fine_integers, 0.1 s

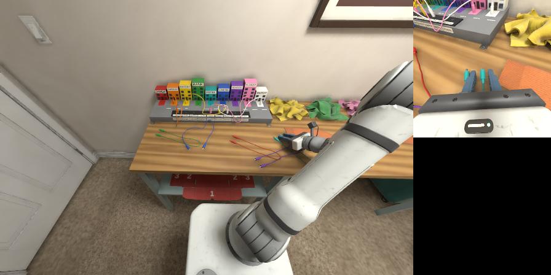R 498 -254 15, 75 39 -54, 47 -88 1, 27. Base. Camera 0 152 578, 65 1 -76, 2 -100 0
49814,-25434,1497,-24938,-6281,-13711,2745,0,0,0

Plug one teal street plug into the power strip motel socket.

49963,-25419,1185,-25014,-6286,-13670,116,-4,-5,6
